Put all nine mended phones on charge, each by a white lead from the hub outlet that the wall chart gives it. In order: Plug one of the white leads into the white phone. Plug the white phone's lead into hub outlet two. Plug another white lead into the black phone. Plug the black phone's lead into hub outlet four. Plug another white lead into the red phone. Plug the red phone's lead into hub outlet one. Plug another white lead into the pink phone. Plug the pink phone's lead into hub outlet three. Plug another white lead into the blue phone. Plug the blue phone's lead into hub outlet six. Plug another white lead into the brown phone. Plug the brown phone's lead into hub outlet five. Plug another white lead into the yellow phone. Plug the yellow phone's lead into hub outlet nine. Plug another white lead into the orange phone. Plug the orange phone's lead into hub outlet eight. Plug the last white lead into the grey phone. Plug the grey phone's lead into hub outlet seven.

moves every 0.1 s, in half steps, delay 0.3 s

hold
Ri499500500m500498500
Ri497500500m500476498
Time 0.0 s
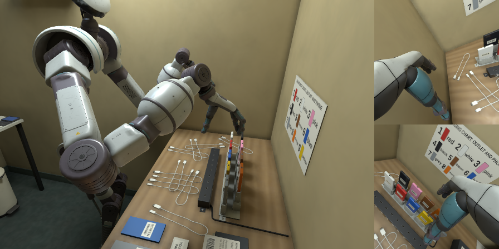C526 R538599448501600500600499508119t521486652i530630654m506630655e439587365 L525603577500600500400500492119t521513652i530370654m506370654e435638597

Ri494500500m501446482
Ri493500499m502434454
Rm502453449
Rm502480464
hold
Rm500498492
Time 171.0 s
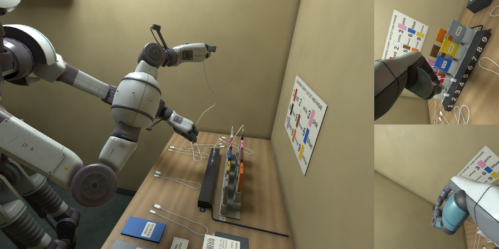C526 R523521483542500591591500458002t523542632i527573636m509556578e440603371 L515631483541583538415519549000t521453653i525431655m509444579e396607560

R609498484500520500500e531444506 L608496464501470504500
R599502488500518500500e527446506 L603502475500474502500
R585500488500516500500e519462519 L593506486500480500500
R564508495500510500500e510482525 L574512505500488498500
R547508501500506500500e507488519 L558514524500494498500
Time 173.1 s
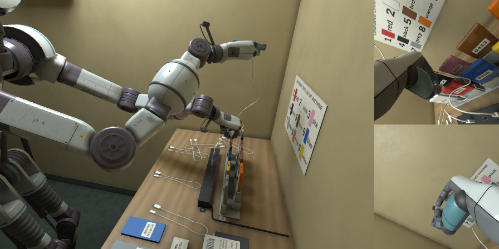C526 R568520478563500578578500437002t523542632i527573636m509556578e452583378 L558631488519586548402516512000t521453653i525431655m509444578e426599526

L505506505496498501500
L505504505
L505504505
L503506504
L503504504
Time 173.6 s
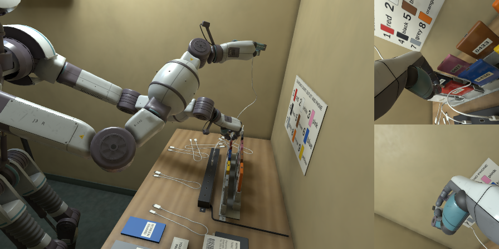C526 R568520478563500578578500437002t523542632i527573636m509556578e452583378 L559633489518587547402516507000t521453653i525431655m509444578e426600525

L501502504502502500500
L500504502506502499500
L499506496516500496500
L497506490523498493500
L496508486527500492500
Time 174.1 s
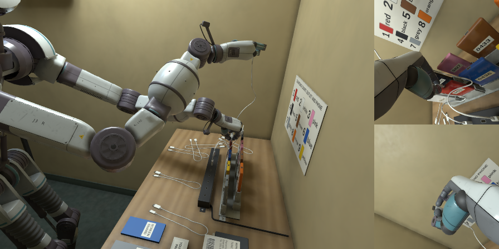C526 R567520478563500578578500437002t523542632i527573636m509556578e452583378 L559634490518586548402516509000t521453653i525431655m509444578e426600525

L496510488525500492500
hold
L500506498504500499500
L500504502
hold
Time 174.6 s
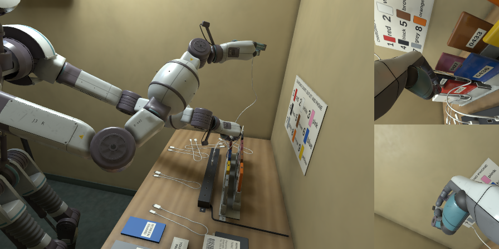C526 R567520478563500578578500437002t523542632i527573636m509556578e451583378 L559634488523573564403520512000t521453653i524431655m509444578e426601521

hold
Rt503507498i502491495
hold
hold
hold
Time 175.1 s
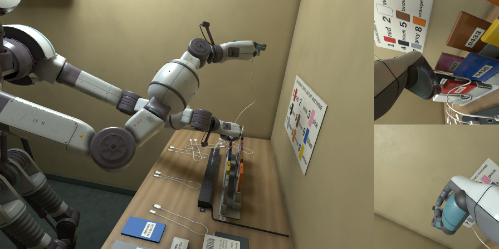C526 R567520478563500578578500437002t524542632i527573636m509556578e451583378 L559634488523573564403520512000t521453653i524431655m509444578e426601521

hold
hold
L498504502500500502500
L499504504t502486495i503515494e503492506
L496504503t502485495
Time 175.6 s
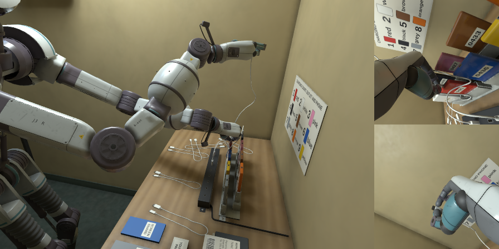C526 R567520478563500578578500437002t525541633i527572635m509556578e452583378 L559634488523573564403520512000t521453653i524431655m509444578e426601521

Rt501509496i501493497 L496506501500498500500i503516494
L496508499
L498508498500498498500
hold
L498510502
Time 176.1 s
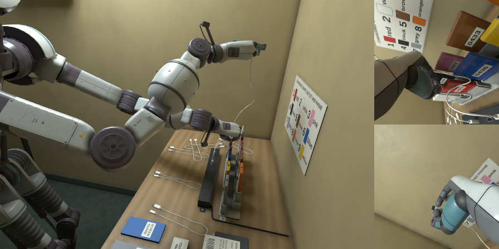C526 R567520478563500578578500437002t525542633i527572636m509556578e451583378 L558634488523573564403520511000t521452652i525431655m509444578e426600522

hold
L501508504
hold
hold
hold
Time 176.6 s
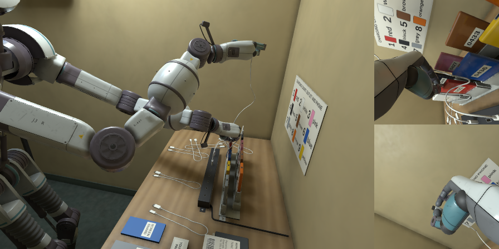C526 R567520478563500578578500437002t525542633i527572636m509556578e451583378 L558635488523573564403521511000t520451652i525430655m509444578e426601522

L498512502500496500500t503484495i502519493
L496514501500492498500t504482494i503521492
L496518501500492498500t504482493
L498520502500494498500t504482493i504522491
L499520504
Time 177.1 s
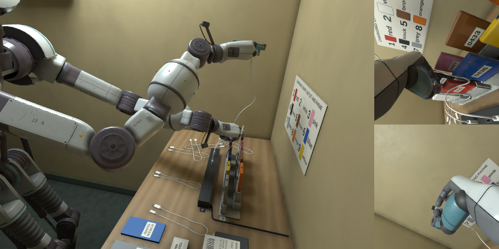C526 R567520478563500578578500437002t525542633i527572636m509556578e451583378 L558635488522573565403523508000t520451652i524430655m509444578e426601520

L499520504500496500500
L499520504
L499520504
L499520508
L501514510
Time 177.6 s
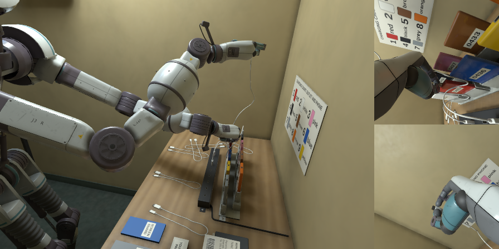C526 R567520478563500578578500437002t525542633i527572636m509556578e451583378 L558636487522572566403525505000t518449651i524429655m509444578e426602519

L499514508498500502500
hold
hold
hold
L499516504
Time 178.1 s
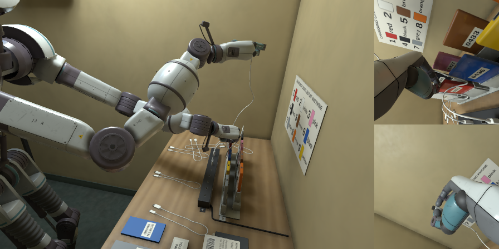C526 R567520478563500578578500437002t525542633i527572636m509556578e451583378 L558637488522573565403525505000t517449651i524429655m509444578e426603519

L499514504i504523491
L501510506501502504500t506492497i503515494m500500502
L505504505501506508500t505506501i500501498m500501505
L505500503501508508500t504516502i499490499m500501511
L504496501501508506500t503517502i498488500m500501507
L502492498501506504500i498488501
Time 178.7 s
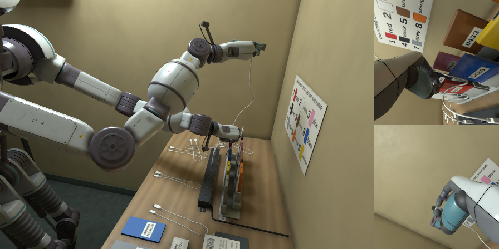C526 R567520478563500578578500437002t525542633i527572636m509556578e451583378 L558637488522573565403523507000t518451651i524429655m509445581e426602520

L499492492t500504500i499496500m500500503
L491494483
L485490478496500501500i500501500
R502506500 L465484485488500500500m499500503
R500506500 L443480496479500497500e467522549
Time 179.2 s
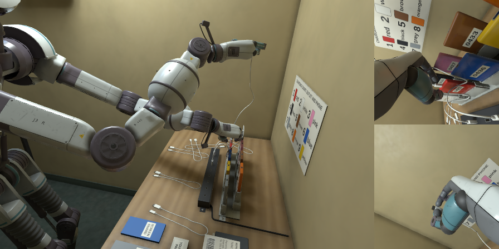C526 R567520478563500578578500437002t525542633i527572636m509556578e452583378 L558635486522573565403520511014t521466653i523417654m509446590e426601520

R498508502 L419480512469502496500m500500502e444532577
R497508505 L399478525461502496500e422540590
R498510502 L392478534457502494500e409542594
R498514500 L394480534455502494500e404538589
R494520501500502500500 L408484532451500495500e404532579
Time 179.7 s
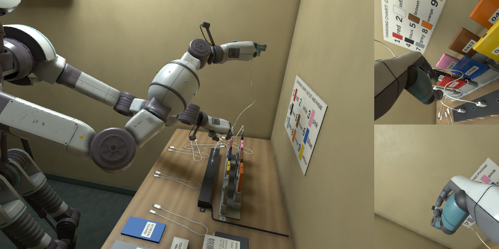C526 R567521478563500578578500437002t525542633i527572636m509556578e451583378 L540630485526585546404525507014t521466653i523417655m509446593e414608535

R490520503500504500500 L427482529447500496500
R487526506500506500500 L445480526445502496500
R481530507500508500500 L459482526445502494500
R479532507500508500500e487526508 L467484525442502492500
R479530509500508500500e489522508 L471486522440504493500
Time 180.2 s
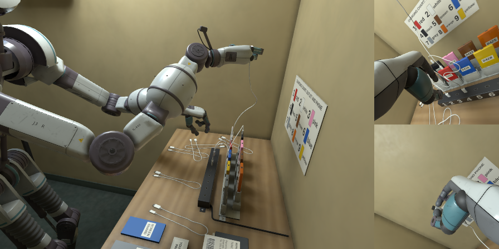C526 R565526479564500576576500436002t525542633i527572636m509556578e449588379 L518624491532595503405532496014t521466653i523417655m509446593e389617556

R479530507500508500500 L473486522440504493500
R479534509500508500500 L471488522440502493500
R479532509500508500500t500509495 L471488522440502491500
R477532509500508500500 L473488522440502491500e426508521
R477534507500508500500 L473490520440502493500
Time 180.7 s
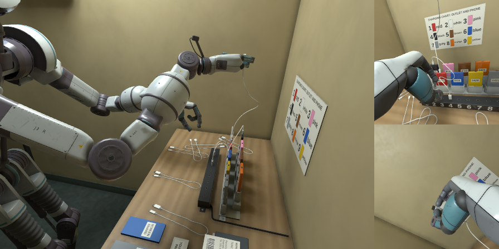C526 R559534480570500571571500430002t525542633i527572636m509556578e446595382 L510619494538580453408532480014t521466653i523417655m509446593e367621564

R477536505500508500500 L476490518440502493500
R473540506500508500500e481528507 L482492515440504491500
R469540507500508500500e481528507 L490492512444504490500e476460546
R475532506500508500500e485522506 L497494510459500494500e498444555
R484522504e489516506 L503498506475500498500e514440553
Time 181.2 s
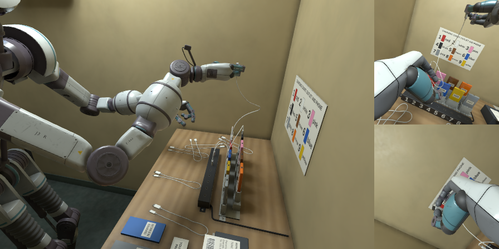C526 R553544482575500566566500425002t524542633i527573636m509556578e441603385 L503614497541541418409525467014t521466653i523417655m509446593e351621570

R490512501500502500500e492510503 L505496493483502496500e535414562
R490514499500502500500e492510501 L504498499486500498500e545386572
R490516499500504500500e492510501 L502502512486498500500
R488516502 L499502510486500500500
R486514504500502500500 L498500502486502498500
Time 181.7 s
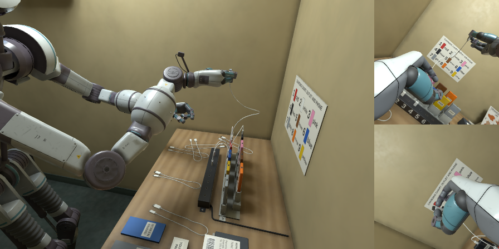C526 R548549482578500563563500422002t524542633i527573636m509556578e438607386 L503611497542517411410520462014t521466653i523418655m509446593e356601586

R486514502500502500500 L502496500486502498500
R476528503500506500500 L504496499471502496500
R460546504500510500500 L508494501455502494500
R453558507500512500500e467538509 L508494501446502492500
R451554509500512500500e469536509 L510490499442502490500
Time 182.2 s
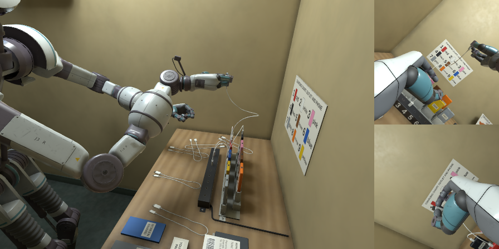C526 R543554483580500560560500420002t524542633i527573636m509556578e434611387 L503610499541500409410515459014t521466653i523417655m509446593e362592589

R451554507500512500500e465536511 L510490497440504493500
R450560505500512500500e463538511 L509492495442504492500
R453556507500512498500t502508496e463534511 L511488492442502492500
R454558507500510500500e463532511 L513490490442500492500
R460552506500508500500e469528509 L516484482449500493500
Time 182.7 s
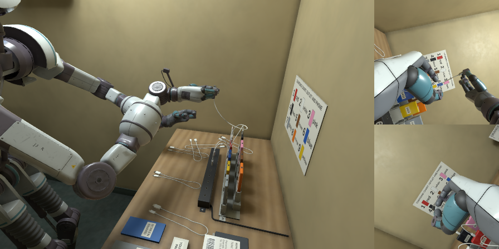C526 R530570484586500551551500414002t524542633i527573636m509556578e425621389 L506605499536451421409499458014t521466653i523417655m509446593e369602580

R470546504500508500500e475522508 L518484471455502494500
R484538502 L519482465461502496500
R494530501 L519482461471500496500
R498520500 L515486467482500499500
R498512500 L509490478488500500500
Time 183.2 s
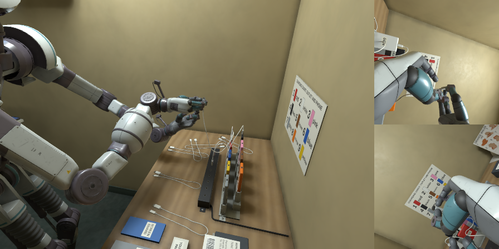C526 R521583485590500544544500410002t524542633i527573636m509556578e417628391 L510599495531419450408487464014t521466653i523418655m509446593e377616565

L505494491
hold
L500500500
hold
hold
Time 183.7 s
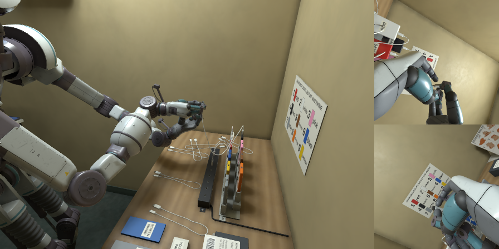C526 R521586485590500544544500410002t524542633i527573636m509556578e416629391 L512597490530414459408485465014t521466653i523418655m509446593e380620558

hold
L506502497495496505500i500501500
L511502494492494511500t500496500i500504500
L518500485490492516500i500505500
L525494480490490518500t501500500i500501500e504520471
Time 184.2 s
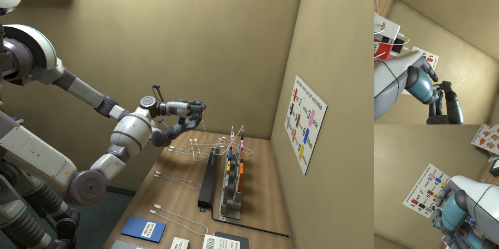C526 R521586485590500544544500410002t524542633i527573636m509556578e416629391 L513597490532414460408483464014t521466653i523418655m509446593e380621557

L523490478494494513500t501495499i501505499m500500499
L516480484497498505500t500500501i500501500m499500500
L509482491t499500500i500502499
L503488495t500494499i501509498m500500497
Lt499503501i500499501m501500500
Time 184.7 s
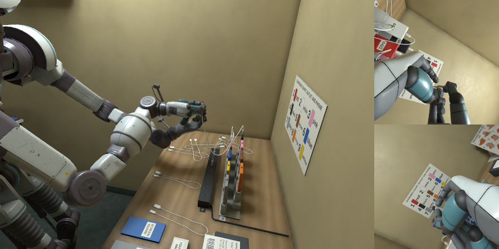C526 R521586485590500544544500410002t524542633i527573636m509556578e416629391 L518595486543415468413470461004t522460652i524423654m509446593e381625551

Lt499505501m500500501
Lt499508502m500500502
hold
Lt499502501i500503500
L501498494498500502500t500497501i501506500
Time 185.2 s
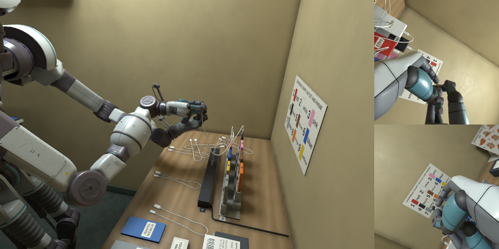C526 R521586485589501545545500411002t524542633i527573636m509556578e416629391 L519594486543415468413470461004t522459653i524423655m509446593e381625551

L501500492t500496500i501507499
L501500494498502500500t500496500i501507500
Lt499496500i500505500
R500502502 L500498500t499498499i500503499
Lt500495498i501506497m500500497
Lt501491497i502510496m500501496
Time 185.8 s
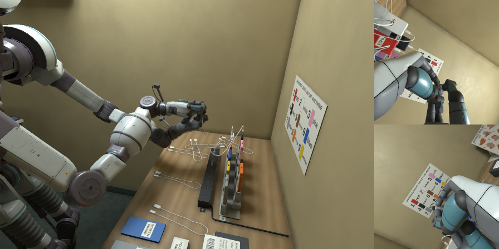C526 R521586485589500545545500411002t524542633i527573636m509556578e416629391 L519594485543415469413470462000t522454653i524429656m509446593e382625550

Lt501489497i502512496
Lm500500496
Lm500500496
Rt502506498i501494497 Lt501489497i502514496m500500496
Rt500502499i500498499 Lt501487496i503515495m500500496
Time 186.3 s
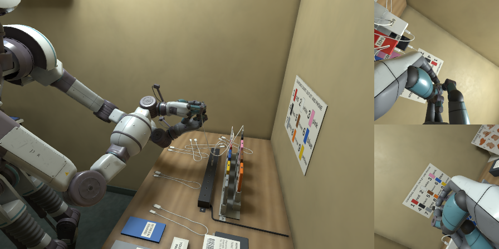C526 R521586485590500545545500410002t524542633i527573636m509556578e416629391 L519594485543415469413470462000t522452653i524429655m509446589e382625551

Rt500499500i500501500 Lm500500496
Lm500500496
Rt500498500i500501500 Lm500500497
Ri500502500
Rt500496500i500504500 Lm500499498
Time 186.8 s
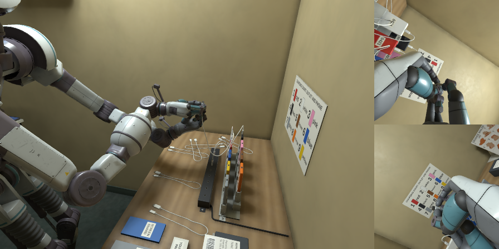C526 R521586485590500544544500410002t524542633i527573636m509556578e416630391 L519593485543415469413469462000t522452653i525430655m509446582e382625550

Rt500496500i499506499m500498504
Rt500497500i499504499m500499507
Rt500499500m500499513
Rt500500501m499500512
R498500500m499502510
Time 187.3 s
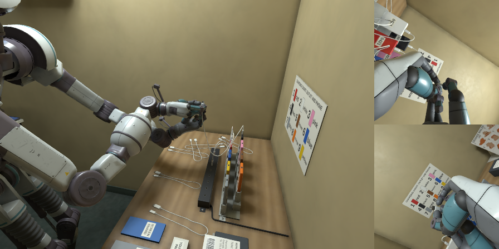C526 R521586485590500545545500410009t524537633i526579636m509554581e416629391 L519594485543415469413469462000t522452653i525430655m509445579e382625551

R496498499m499502510
R489496494m500501508
R480492485m500500506e494504485 L498500498500500502500
R467488466m500500501e489510467 L500506500507500503500
R458486447m500500496e483514450 L500510502514500502500
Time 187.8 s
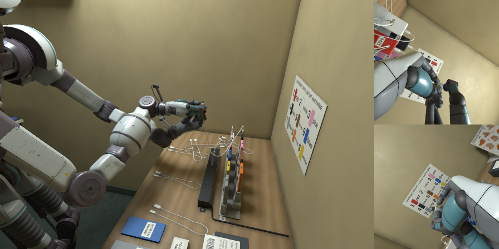C526 R519585484590501545545500410010t524537633i526579635m508555598e415630390 L519593485543415469413470462000t521451653i525429656m509445579e382625551

R451490426498498498500e475518423 L499520506527502504500
R451488412491494495500m500500496e473512397 L501526510539502504500t503488496i502516494m500499500
R458498405481486493500m500499497 L503534518550504507500
R472508403468478488500e448506350 L505538523556504508500
R484518401458470486500e424504341 L509540531560504507500
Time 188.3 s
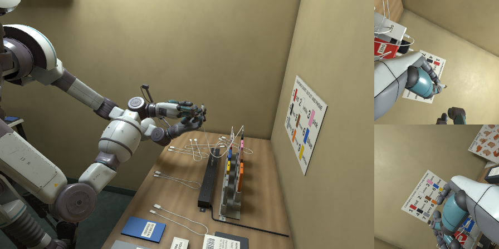C526 R508582468589501546546496411010t524537633i526579635m508555595e410634373 L519598485545424453413474457000t522452653i525429655m509445579e380621557

R490530404449464485500e416490336 L511538535560504509500
R494536406445462484500e418470338 L512534539560504509500
R495548410443462484500e423454347 L512536539560506509500
R496562416442464488500e434442364 L514536538560506509500
R497568424440464493500e454428377 L515534536560504507500
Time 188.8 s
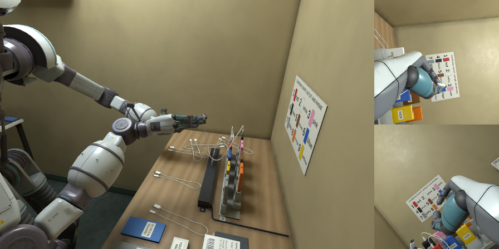C526 R503589443574515566565457437009t524537633i526579635m508554593e392631331 L522610492548464420413493451000t522452653i525430655m509444579e378607573

R498576434439466497500 L513536534560504507500
R500582441439468499500 L513538532560504509500
R501572453446472502500 L515528530558504510500
R501566465452478505500 L512528527556504508500
R501548478464484505500 L512526525556504508500
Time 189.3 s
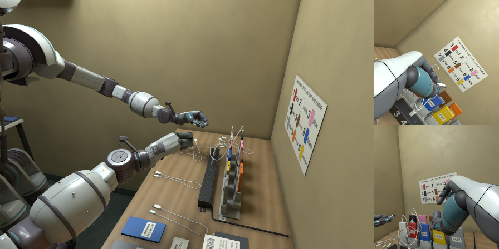C526 R501609425555549568572431492009t524537633i526579635m508554593e385609298 L525622501545516412411512456000t522452653i525430655m509444579e377595582

R502532486477488505500 L514522526558504510500e504520485
R501516492486494504500 L514516526558504510500e518492497
L515512522558502508500e526482498
R500500498 L513514518560502507500e532480495
L513514518560504507500e536480495
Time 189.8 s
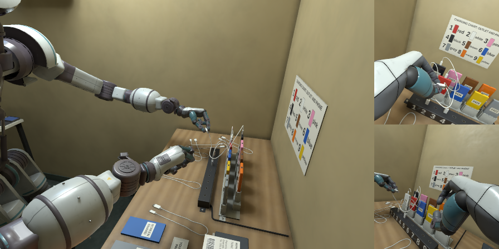C526 R501622419545569557573435521009t524537633i526579635m508554593e392590289 L528631509538563432408524471000t522452653i525430655m509444579e376601578

L513514518560504509500e539480492
L512518516560504509500e543480488
L514514514560504507500e546480483
L514520512560504509500
L517528504560504509500
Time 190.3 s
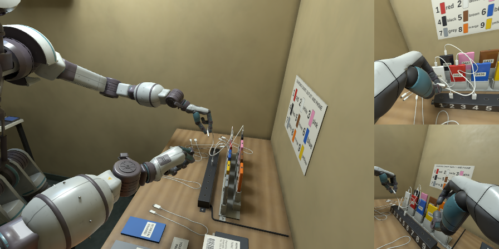C526 R501622419544569557574436521009t524537633i526579635m508554593e393589288 L531637516530592475405529489000t522452653i525430655m509444579e386596576

L521536493558504510500
L525550480556504508500
L530556467551504507500
L529554463541502506500e555512435
L526546468529502504500e545508445
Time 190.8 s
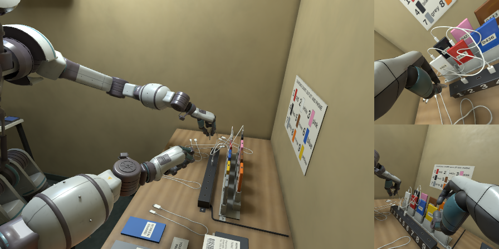C526 R501622419544569557574436521009t524537633i526579635m508554593e393589288 L536646519523594526403522507000t522452653i525430655m509444579e400595566

L517534477514502502500t503487496i501515495
L510520488t501487496
L505508495502500500500
hold
L500502498
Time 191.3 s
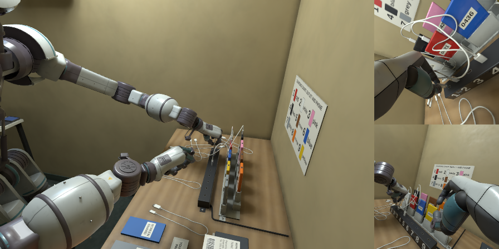C526 R501622419544569557574436521009t524537633i526579635m508554593e393589288 L542656513520586546402516513000t522452653i524430655m509444579e410598554

hold
hold
L500504502496498501500
L501508504494498501500
L503510504492498501500
L503510504492496501500
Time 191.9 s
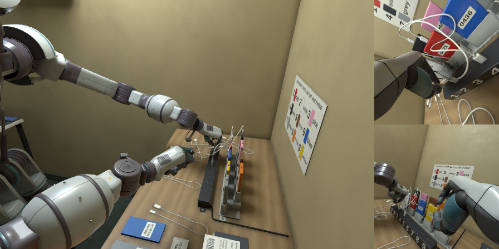C526 R501622419544569557574436521009t524537633i526579635m508554593e393589288 L542657513520586547402516513000t521452653i524430655m509444579e410598553

L503510506492498501500
L505508509492500501500
L505504509494500501500
L505504505
L503504506
